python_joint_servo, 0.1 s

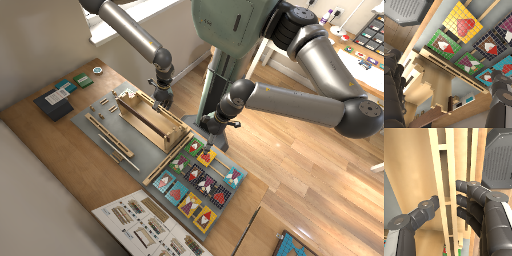R joints 91 22 -123 126 -64 -26 11, 370 -103 951, 15 0 -99, -99 1 -15, 18, tips 0 -19 145, 23 17 147, 0 17 147, -23 17 147. L joints 90 54 -102 134 -71 -12 21, 394 179 1042, 9 -16 -98, 83 55 -1, 126, tips 0 76 145, 23 -74 147, 0 -74 147, -23 -74 147. Torso joints 886. Base. Camera 776 296 1742, -45 -23 -86, -60 79 11
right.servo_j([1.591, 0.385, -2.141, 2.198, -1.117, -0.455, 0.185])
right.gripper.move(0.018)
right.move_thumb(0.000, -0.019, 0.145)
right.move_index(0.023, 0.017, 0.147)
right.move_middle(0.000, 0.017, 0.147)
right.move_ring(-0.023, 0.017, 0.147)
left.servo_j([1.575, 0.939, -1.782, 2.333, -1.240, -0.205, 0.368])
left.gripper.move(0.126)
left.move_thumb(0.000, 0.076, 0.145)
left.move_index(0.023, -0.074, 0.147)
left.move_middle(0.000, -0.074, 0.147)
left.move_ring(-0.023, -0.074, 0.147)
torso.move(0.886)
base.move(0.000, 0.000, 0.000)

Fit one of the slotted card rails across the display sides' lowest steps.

right.servo_j([1.583, 0.390, -2.140, 2.180, -1.108, -0.436, 0.164])
right.gripper.move(0.003)
right.move_thumb(0.000, 0.009, 0.131)
right.move_index(0.023, 0.001, 0.141)
right.move_middle(0.000, 0.003, 0.141)
right.move_ring(-0.023, 0.001, 0.141)
left.move_thumb(0.000, 0.075, 0.145)
